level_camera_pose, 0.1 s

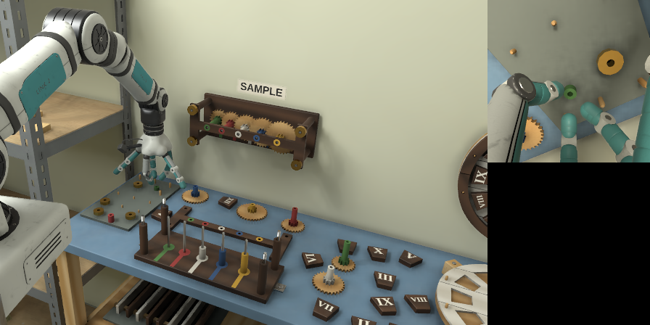R -236 633 1198, 0 100 -1, 31 1 95, 27, tips 0 -22 146, 112 -37 130, 13 17 146, -12 17 146, -112 -36 129. Base. Camera 688, 3 43 90, 100 -6 0
R441658549500600499531501595027t500500500i500500500m500500500r500500500l500500500 B500500500

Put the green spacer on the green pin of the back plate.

R441660550500600500531500595027
